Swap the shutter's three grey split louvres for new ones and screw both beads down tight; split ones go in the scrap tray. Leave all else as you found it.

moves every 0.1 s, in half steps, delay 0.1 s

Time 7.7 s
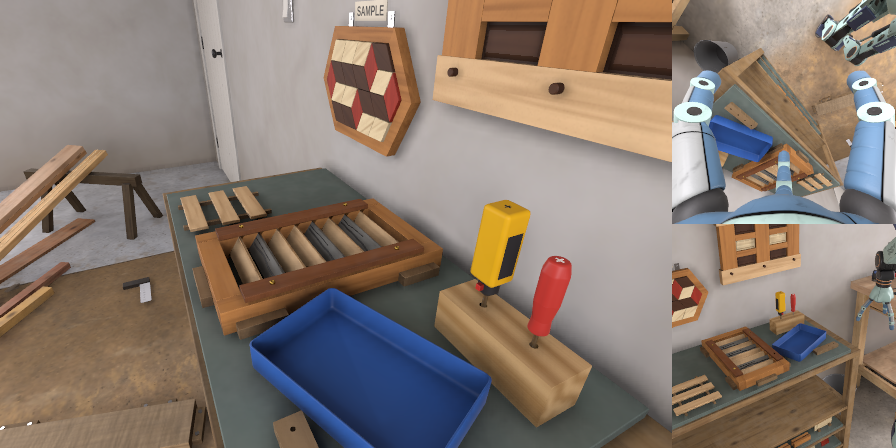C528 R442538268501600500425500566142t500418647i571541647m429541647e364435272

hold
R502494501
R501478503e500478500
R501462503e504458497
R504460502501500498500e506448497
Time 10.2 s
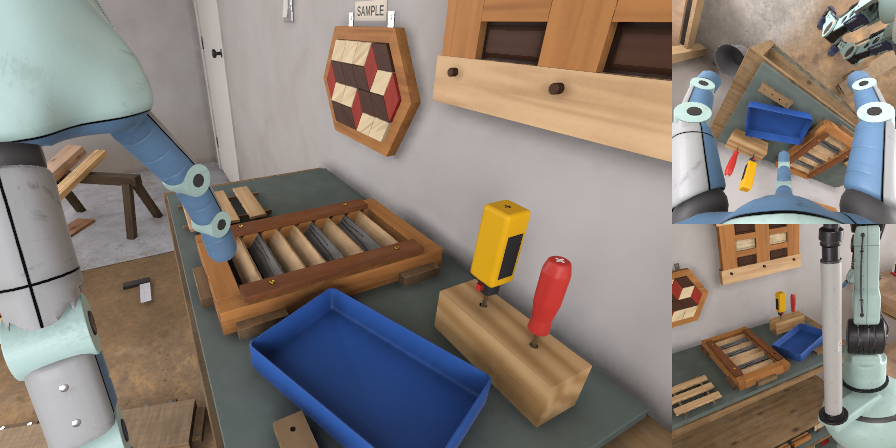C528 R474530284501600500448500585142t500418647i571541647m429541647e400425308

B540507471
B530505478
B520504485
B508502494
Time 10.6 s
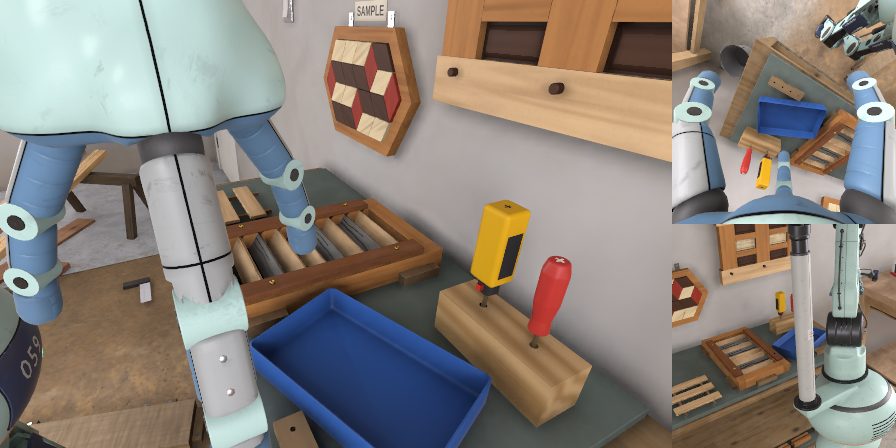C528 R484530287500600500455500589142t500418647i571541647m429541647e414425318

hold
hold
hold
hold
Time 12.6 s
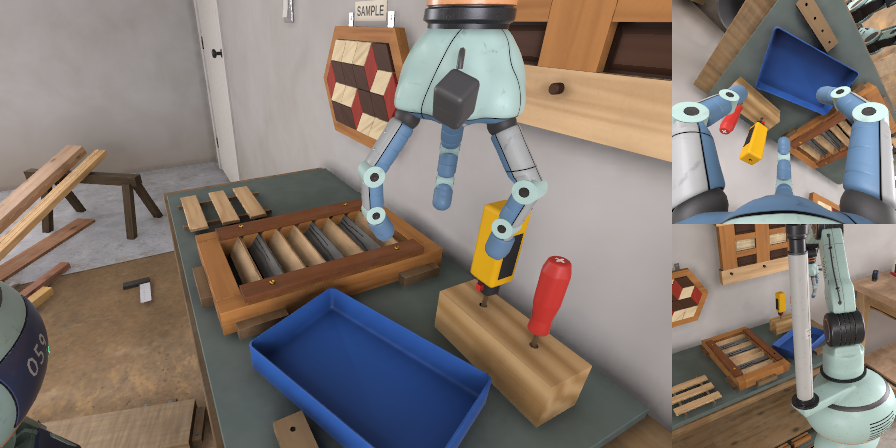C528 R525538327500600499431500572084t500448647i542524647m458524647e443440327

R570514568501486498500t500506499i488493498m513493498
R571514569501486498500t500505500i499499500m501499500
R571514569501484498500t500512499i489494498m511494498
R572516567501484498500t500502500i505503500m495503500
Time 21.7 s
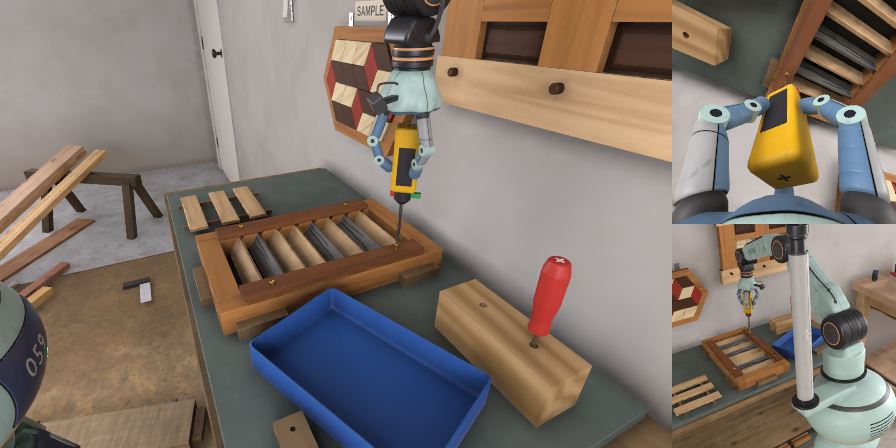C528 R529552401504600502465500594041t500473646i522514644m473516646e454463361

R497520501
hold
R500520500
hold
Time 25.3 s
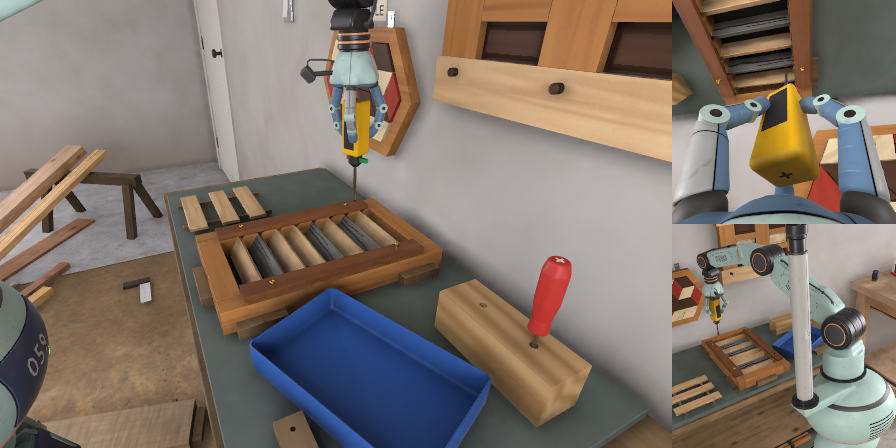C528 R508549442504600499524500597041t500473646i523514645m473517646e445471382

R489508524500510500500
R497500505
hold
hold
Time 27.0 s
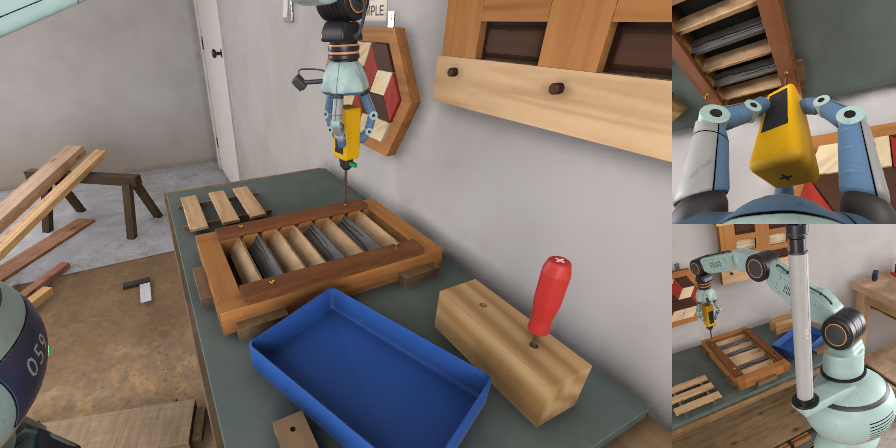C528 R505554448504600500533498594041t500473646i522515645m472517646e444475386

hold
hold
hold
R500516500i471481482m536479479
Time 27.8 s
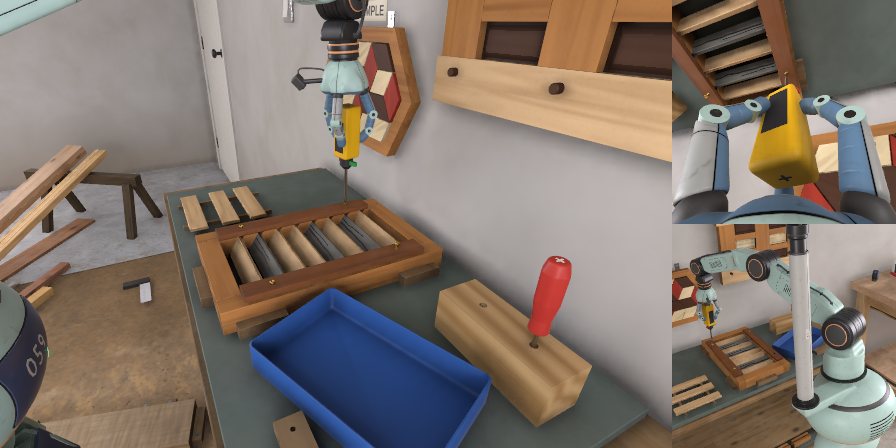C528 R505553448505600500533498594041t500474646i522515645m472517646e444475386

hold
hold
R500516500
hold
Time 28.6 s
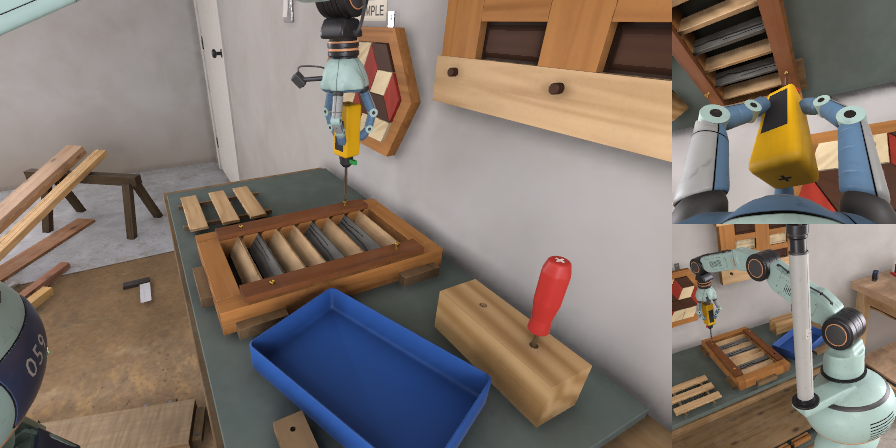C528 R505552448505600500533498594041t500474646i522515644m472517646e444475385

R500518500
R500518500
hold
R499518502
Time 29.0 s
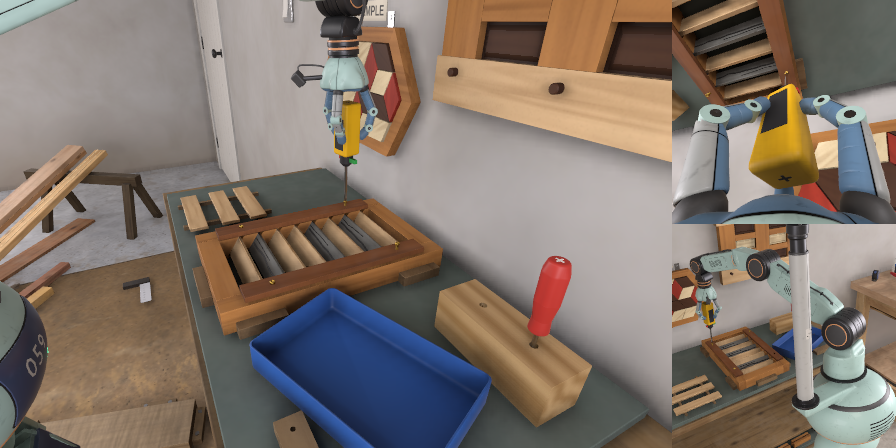C528 R505552448505600500533498594041t500474646i522515644m472517646e444474385

hold
R502518501
hold
hold
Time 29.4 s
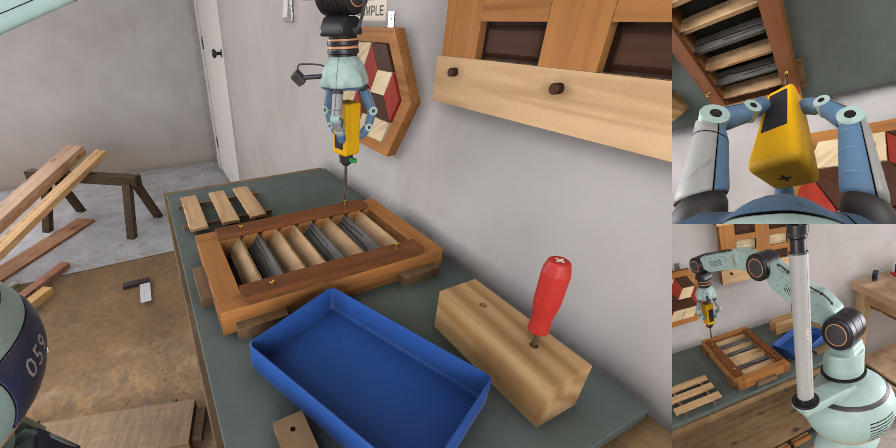C528 R505552448505600500533498594041t500474646i522515644m473517646e444475385

hold
hold
hold
hold
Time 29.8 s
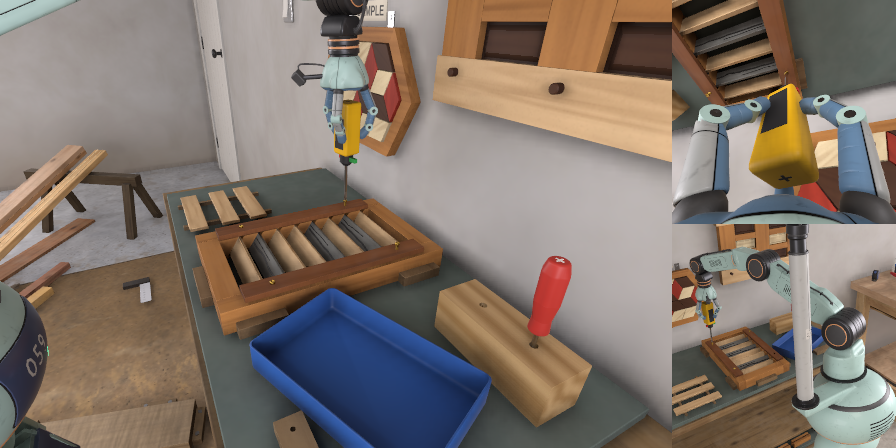C528 R505552448504600500533498594041t500474646i522515644m473517646e444475385

hold
hold
hold
hold
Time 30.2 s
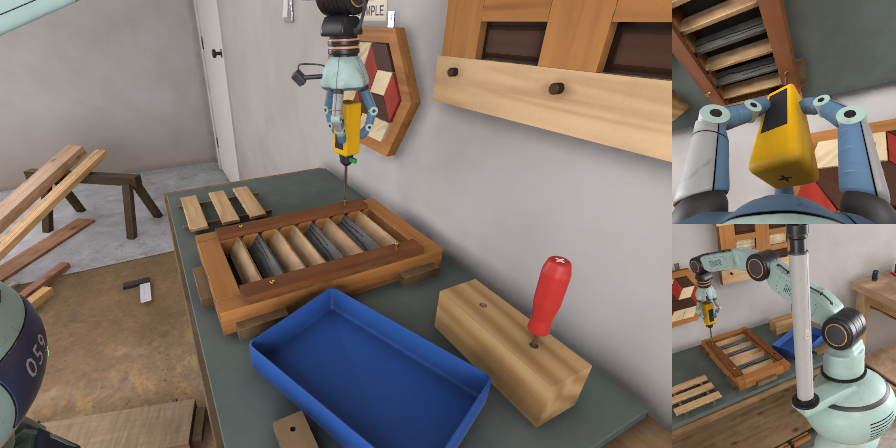C528 R505552448504600500533498594041t500474646i522515644m473517646e444475385

hold
R499518502
R499510502500500500500
R499502502499500497500
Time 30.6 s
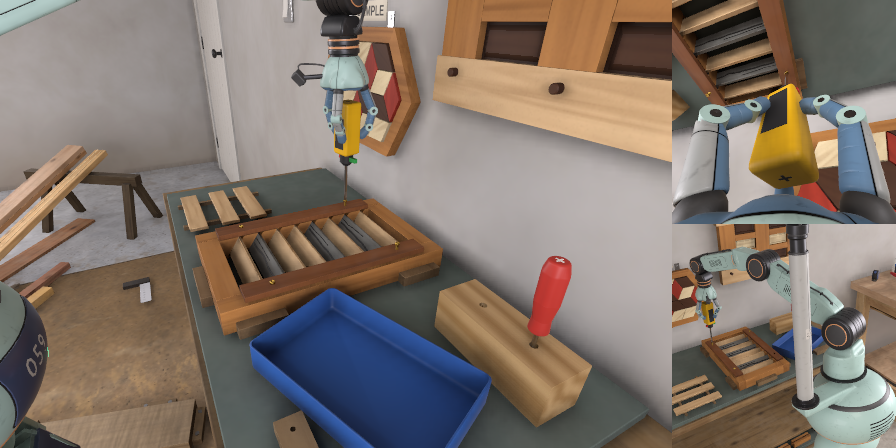C528 R505552448504600500533498594041t500474646i522515645m473517646e444475385

R500494500
R500486500
R500478500
R495480497500502500500
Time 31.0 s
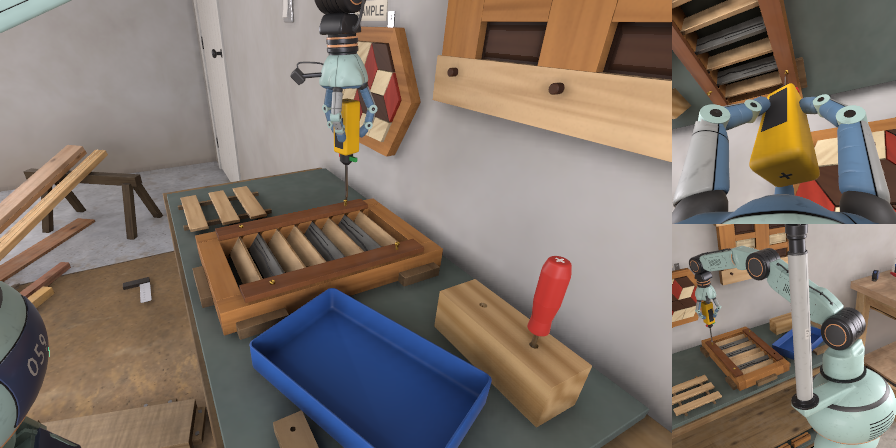C528 R505550448505600500533498594041t500473646i523514645m473517646e443473385

R475488488500510500500
R448496478500518500500
R424498467500526500500
R408500460500534500500
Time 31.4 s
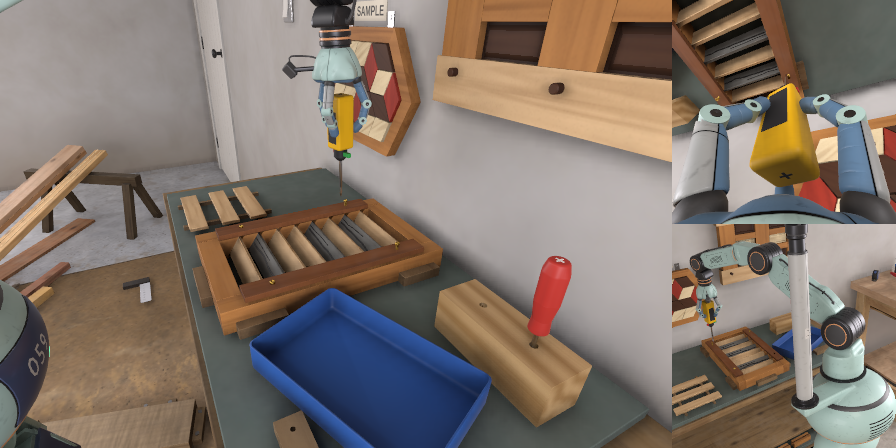C528 R500548446506600499539498592041t500473646i523514645m473517646e440465383

R402500455500536500500
R400500454500536500500
R400500454499536502500i469483481m534477479
R399500456499536502500
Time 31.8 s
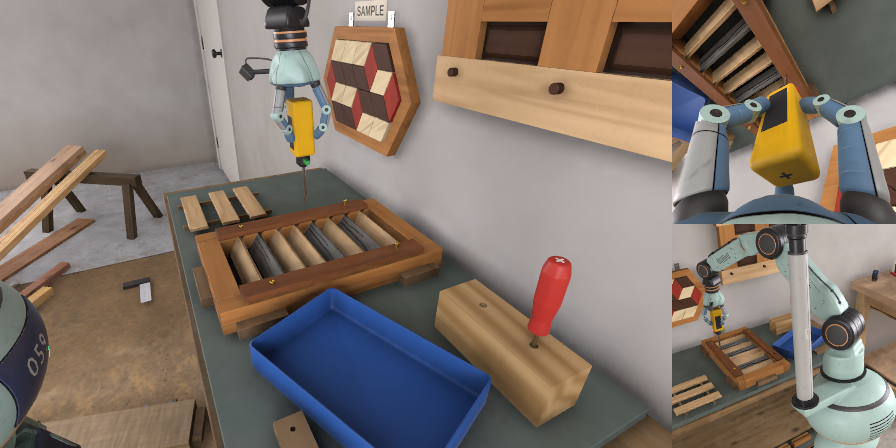C528 R479548436506600499562497579041t500473646i523514645m473517646e428448375

R401500457499536502500
R407502458499534502500
R422508464499528502500
R444512474499520502500
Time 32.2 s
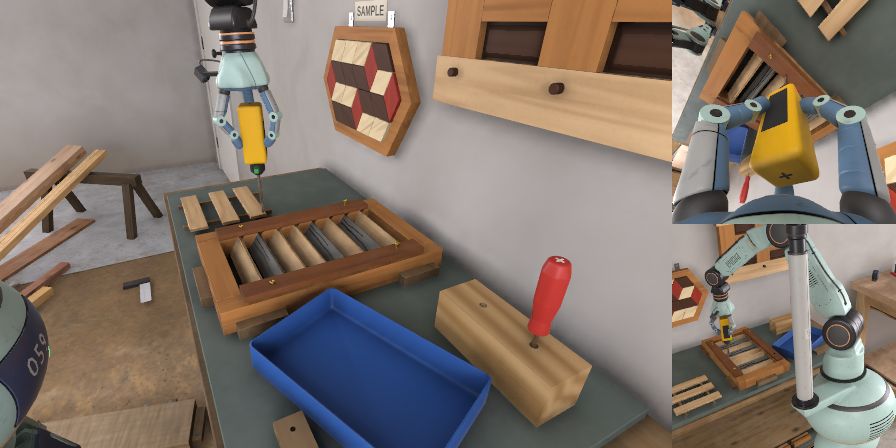C528 R458549427505600497580497559041t500473646i523515645m473517646e417437367

R473508487499512502500
R490502497
hold
hold
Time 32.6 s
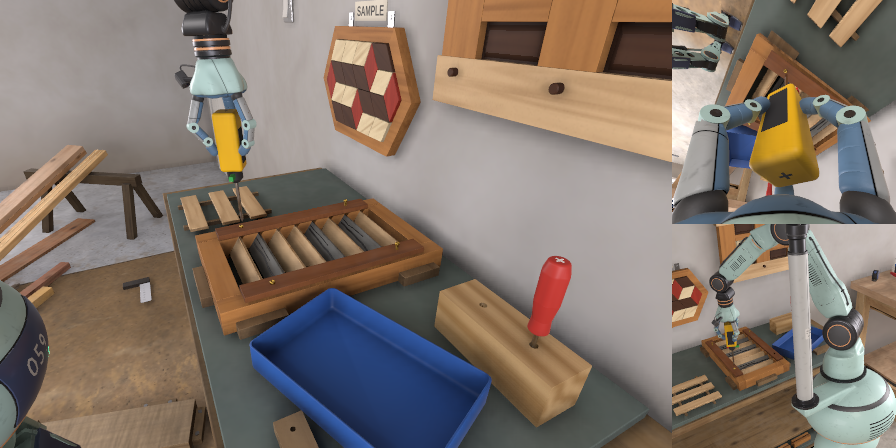C528 R450551423504600497586498551041t500473646i523515645m473517646e414434365

hold
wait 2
R501502498
R500506496501500503500
R499508497
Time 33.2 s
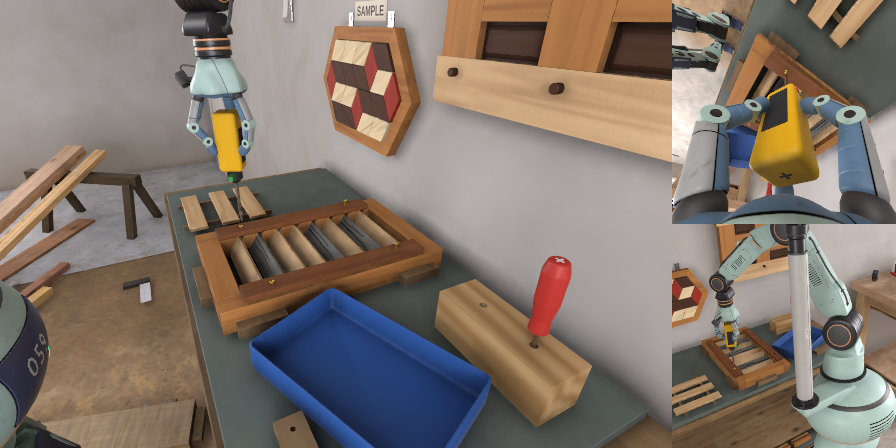C528 R450551423504600497586498551041t500473646i523515645m473517646e415435365

R498510499
R498514499
R500514500
R500512500
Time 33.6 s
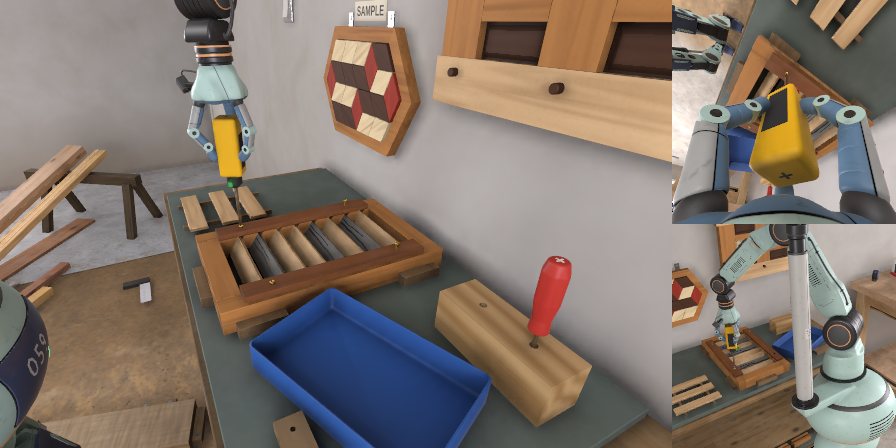C528 R450554423503600497586499551041t500473646i522515645m473517646e415435366

R501516498
hold
Ri472481483m536479479
hold
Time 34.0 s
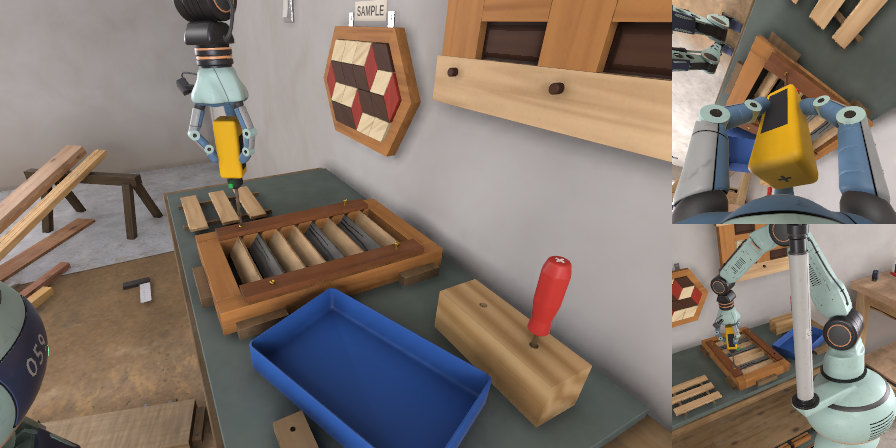C528 R450554422503600497586499551041t500473646i522515644m472516646e416436366

R500514500
hold
R500514500
hold
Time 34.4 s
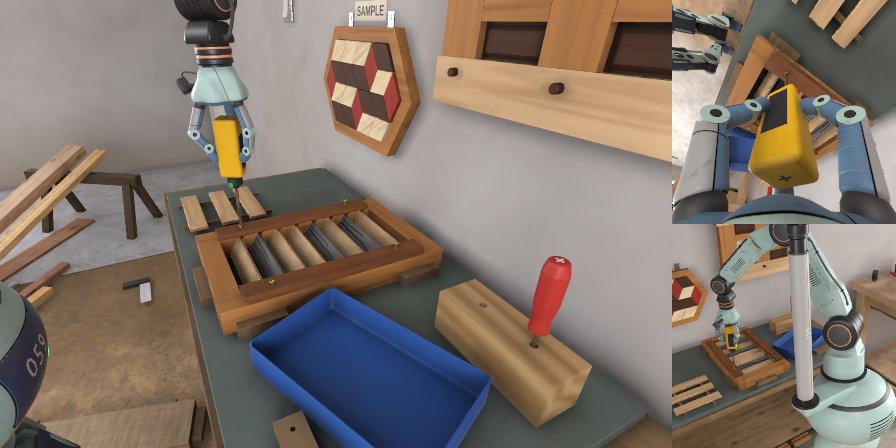C528 R450554423503600497586499551041t500473646i522515644m472517646e416436366

R500514500
hold
R500512500
hold
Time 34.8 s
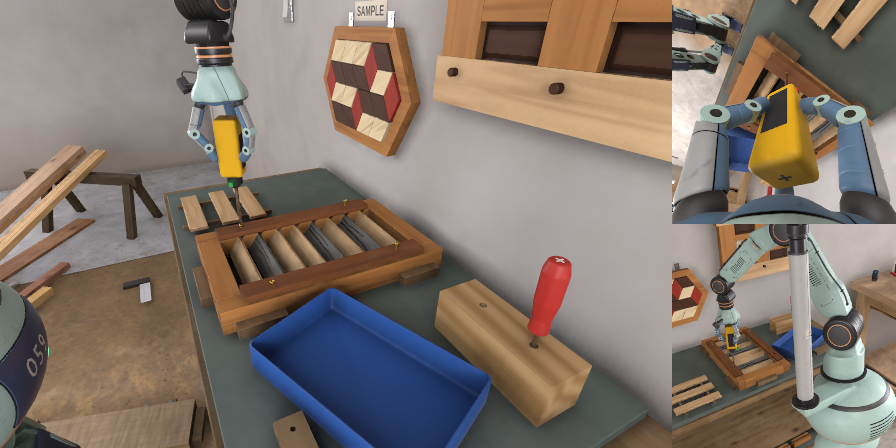C528 R450554423503600497586499551041t500473646i522514645m473517646e416436366

R500512500
hold
R500512500
hold
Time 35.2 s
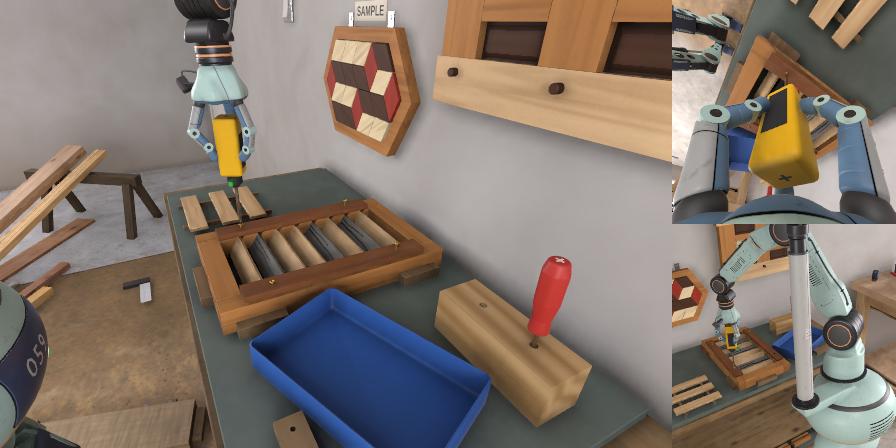C528 R450553423503600497586499551041t500473646i522514645m473517646e415435366

R500512500
hold
R500512500
hold
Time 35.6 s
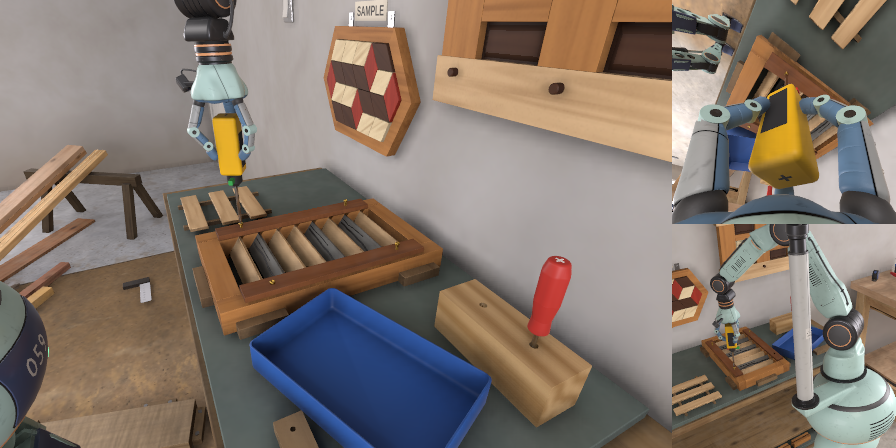C528 R450553423503600497586499551041t500473646i522514645m473517646e415435366

hold
R500512500
hold
hold
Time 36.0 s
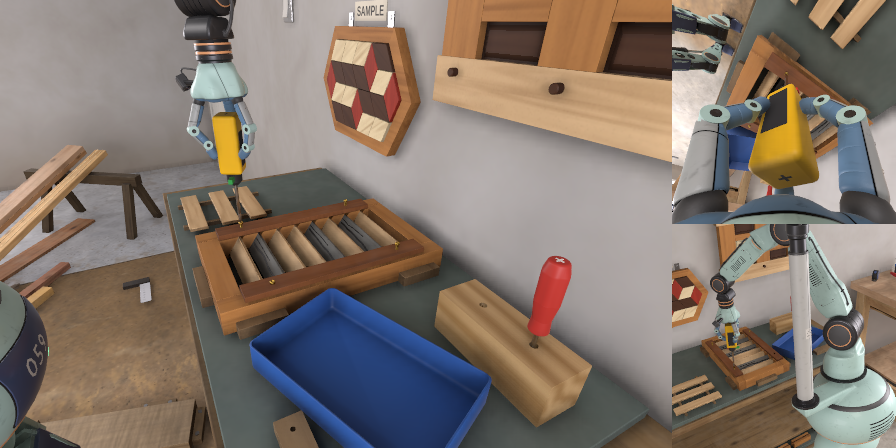C528 R450552423503600497586499551041t500473646i522514645m473517646e415435366

R500514500
hold
hold
hold
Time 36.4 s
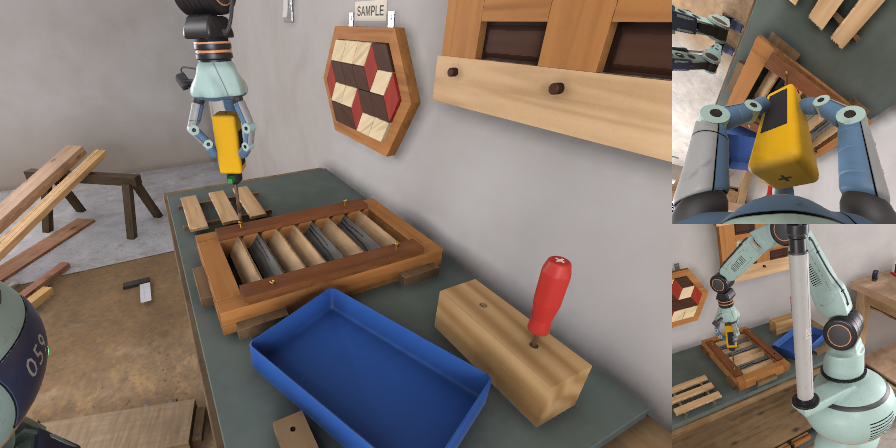C528 R450552423503600497586499551041t500473646i522514644m473517646e415435365

hold
hold
hold
hold
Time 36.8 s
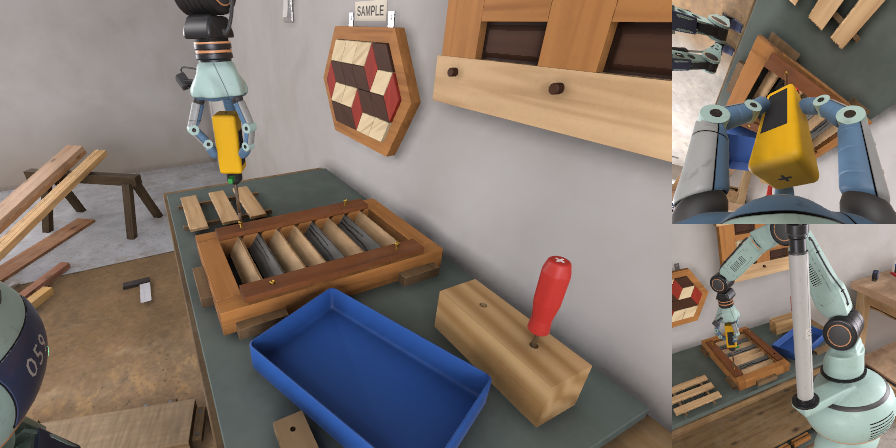C528 R450552423503600497586499551041t500473646i522514645m473517646e415435365

hold
hold
hold
hold
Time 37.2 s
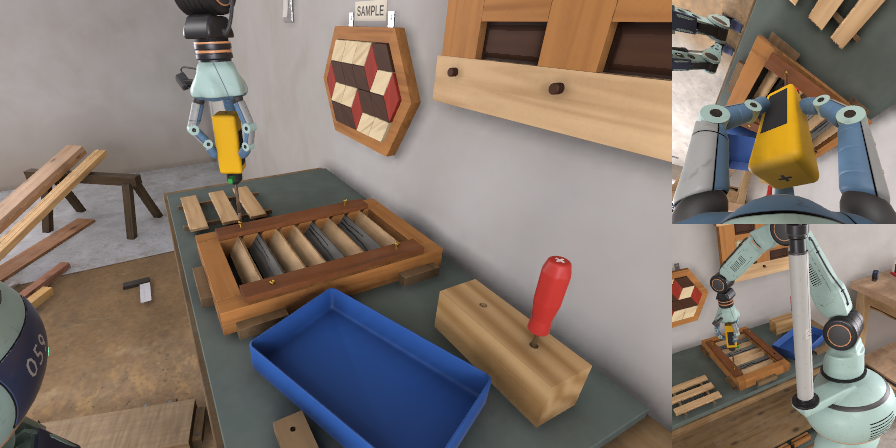C528 R450552423503600497586499551041t500473646i522514645m473517646e415435365

R498508499
R498500499501500498500
R500490500
R500482500
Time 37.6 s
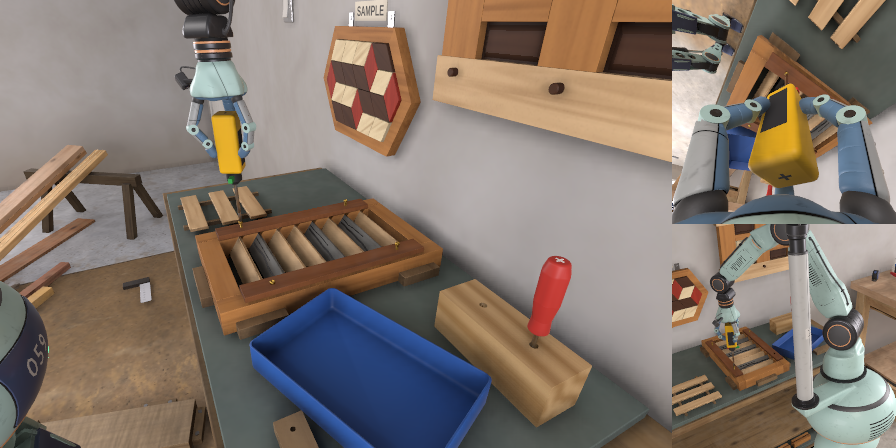C528 R450552423504600497586498551041t500473646i523514645m473517646e415435365

R500478500i470482481m534478479
R502480496
R510488478500506500500
R519496458500516500500
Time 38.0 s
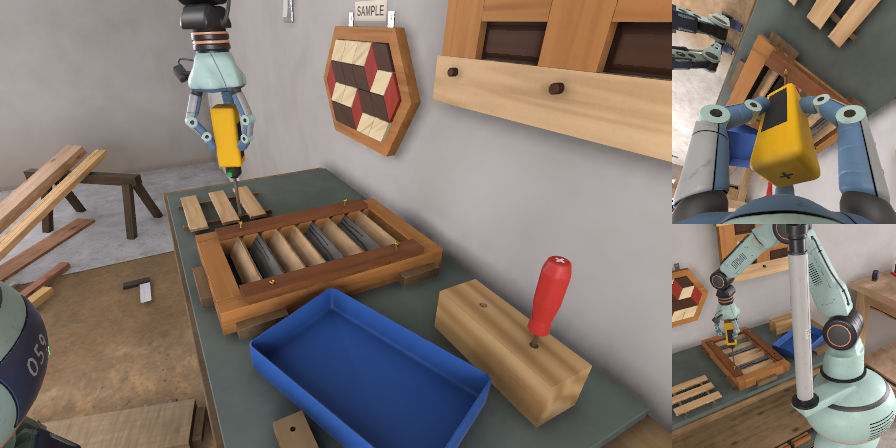C528 R450548422504600497586498551041t500473646i523514645m473517646e414433363

R530500437500524500500
R535500424498528499500
R539500417498532499500
R541502413500534500500
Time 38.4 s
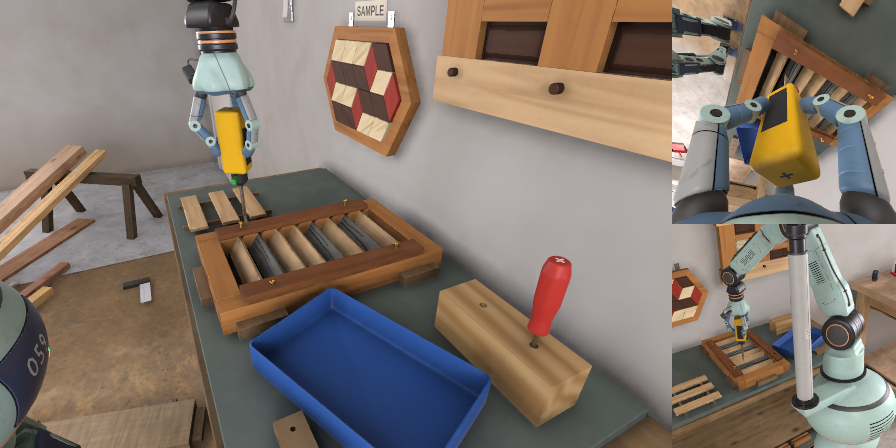C528 R457548410504600497593498537041t500473646i523514645m473517646e414431357

R541502413500532500500
R539500412498532499500
R539500417498532499500
R536502422498530499500i469483481m534477479
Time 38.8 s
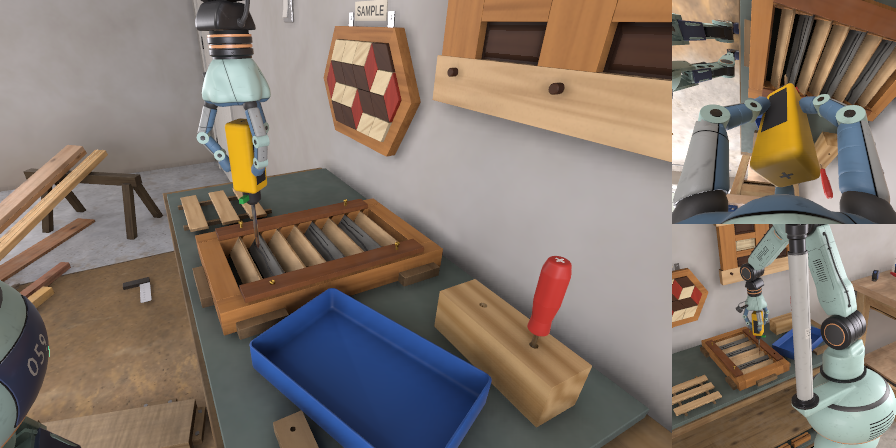C528 R466548391502600496599498512041t500473646i523514645m473517646e416429349

R529508436498524499500
R520510456500516500500
R513508477500508500500
R504502493
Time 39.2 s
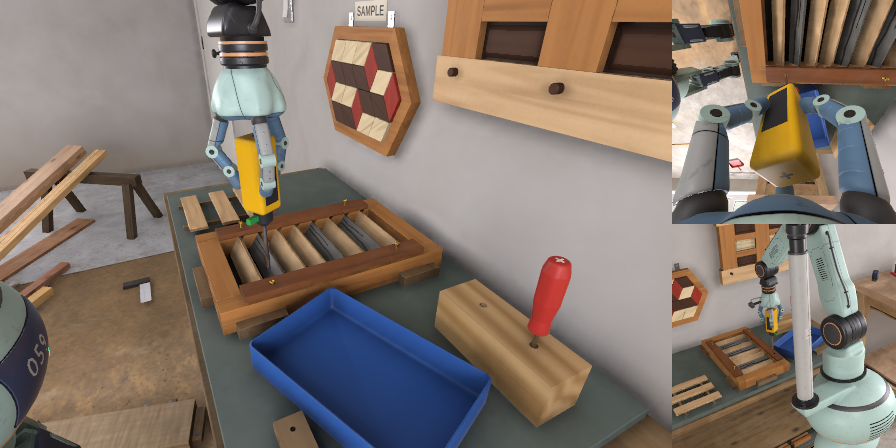C528 R473550377502600496600498494041t500473646i523514645m473517646e418428344

hold
R499498502498500499500
hold
hold
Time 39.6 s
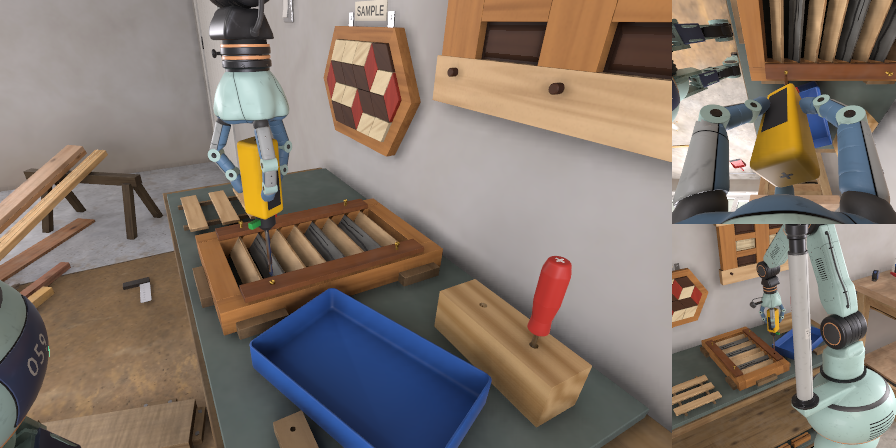C528 R473550376502600495600498493041t500473646i523514645m473517646e418428344

R501504498
R502508496501502503500
R501510498
R502510501
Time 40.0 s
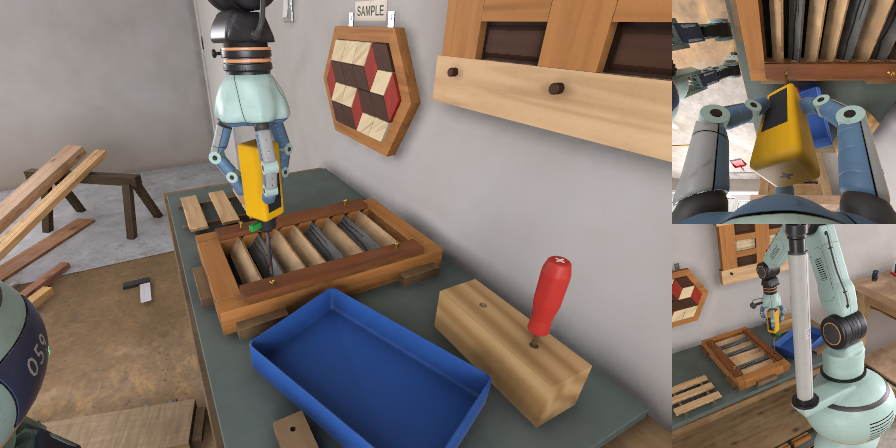C528 R473552376501600495600499492041t500473646i523514645m473517646e419429345

R500512500
R500514500
R500512500
R498514499
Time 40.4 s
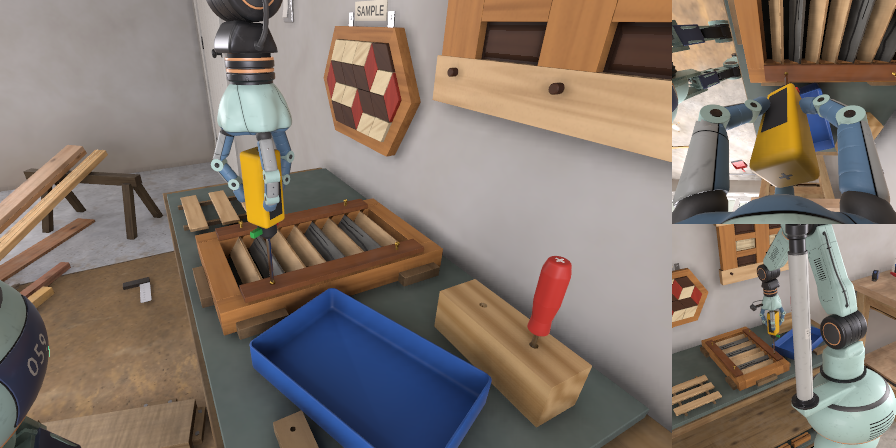C528 R474554376501600496600499492041t500474646i523514645m473517646e421430346

hold
Ri471482482m535479479
hold
hold
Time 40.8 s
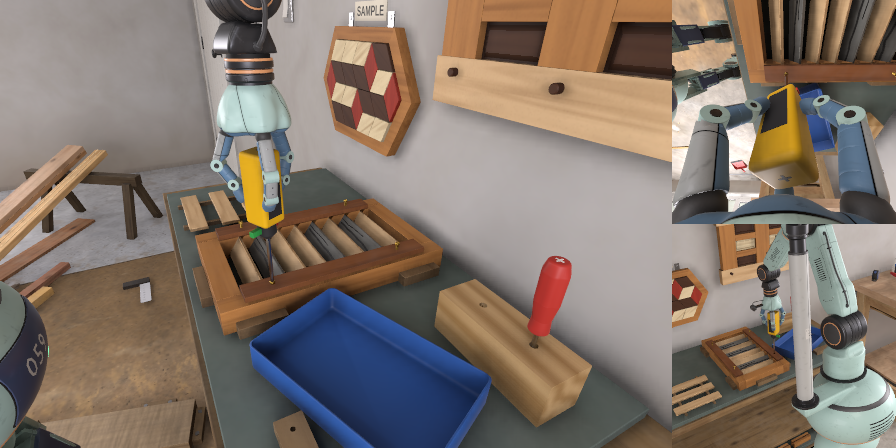C528 R474554376501600496600499492041t500473646i522515644m473517646e421430346

R500512500
hold
hold
R500512500
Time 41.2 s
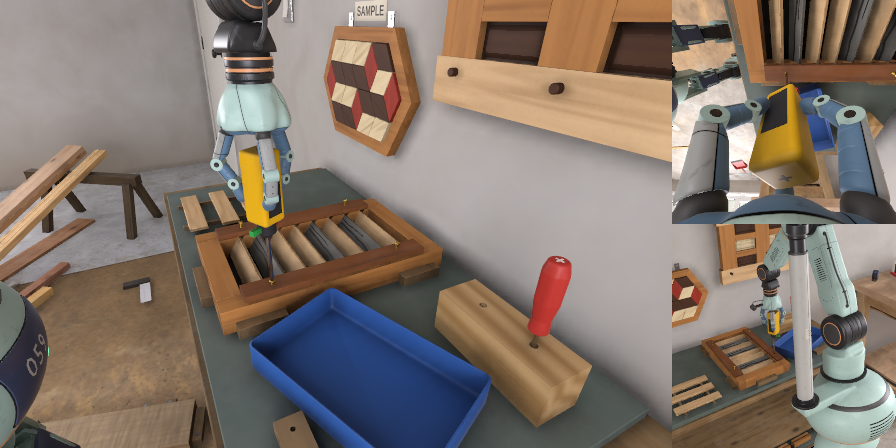C528 R474554376501600496600499492041t500474646i522515644m473517646e421430346

R500512500500498500500
hold
hold
R501514498
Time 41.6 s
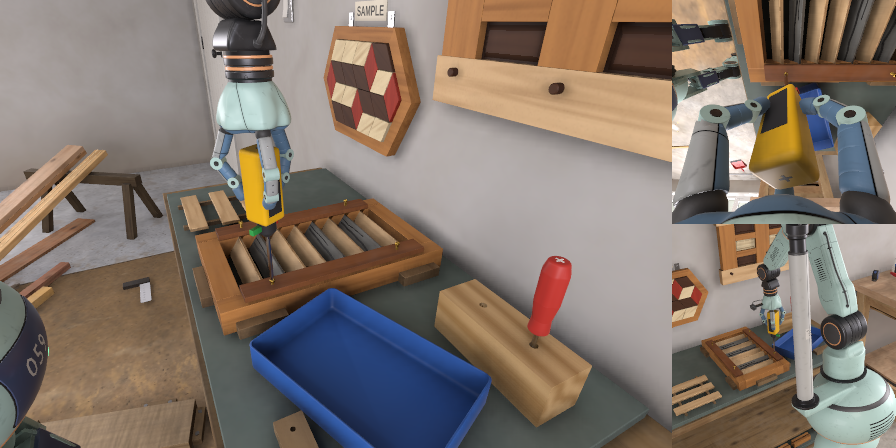C528 R474553376501600496600499492041t500474646i522515644m473517646e421430346

R501514498
R500514500
R500514500
R500514500
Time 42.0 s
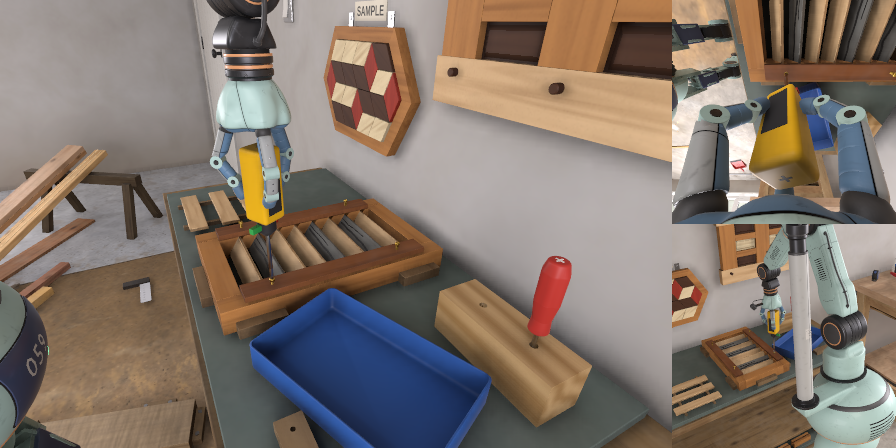C528 R474553376501600496600499492041t500474646i522515644m473517646e420429345

R500514500
R500514500
hold
R500514500
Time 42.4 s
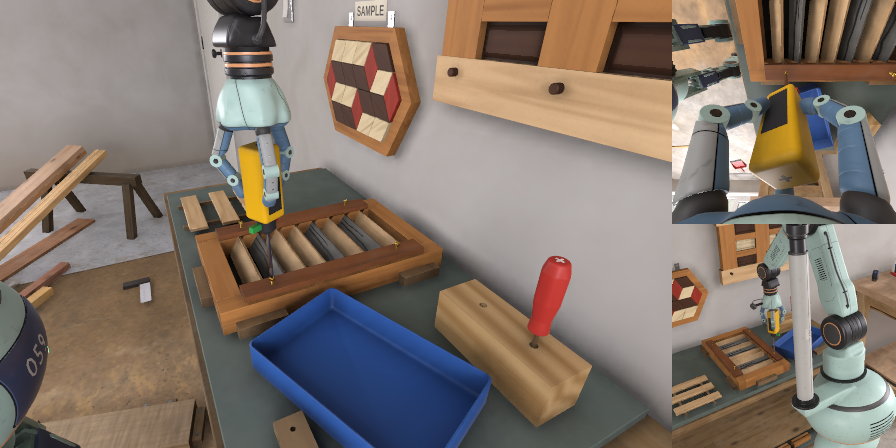C528 R474552376501600496600499492041t500474646i522515644m473517646e420429345

hold
hold
R501514498
hold
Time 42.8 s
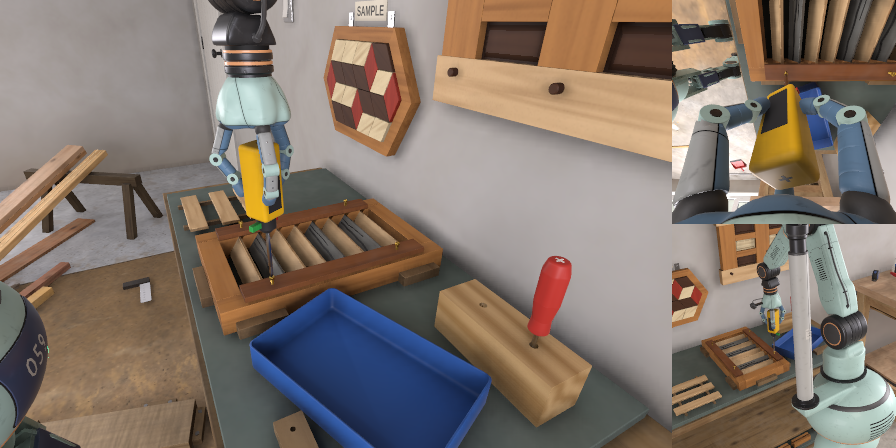C528 R474552376501600496600499492040t500474646i522515644m473517646e420429345

hold
hold
hold
hold
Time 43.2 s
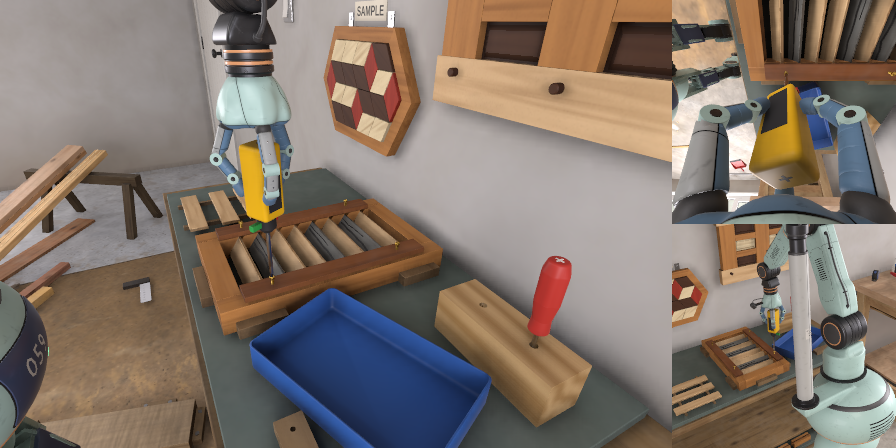C528 R474552376501600496600499493040t500474646i522514644m473517646e420429345

hold
hold
hold
hold
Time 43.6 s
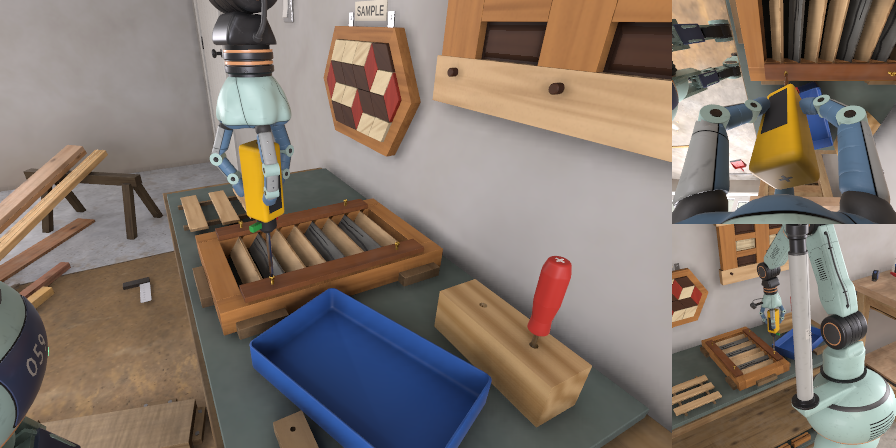C528 R474552376501600496600499493040t500474646i522514644m473517646e420429345

hold
hold
hold
hold
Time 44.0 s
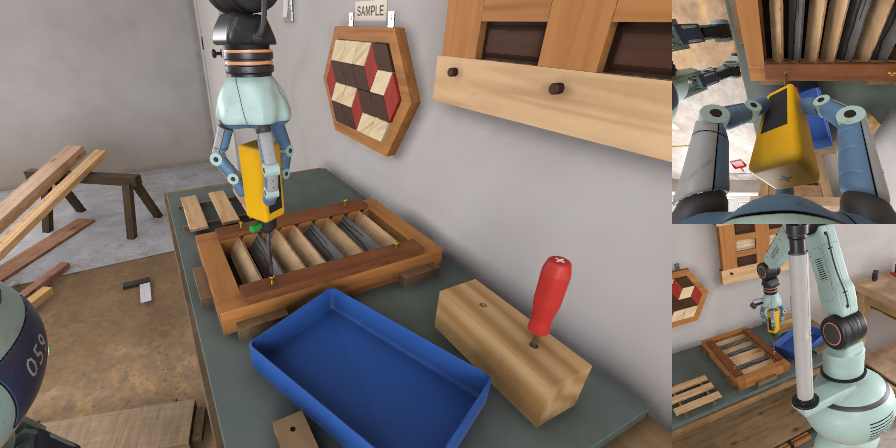C528 R474552376501600496600499493040t500474646i522514644m473517646e420429345

hold
hold
hold
hold
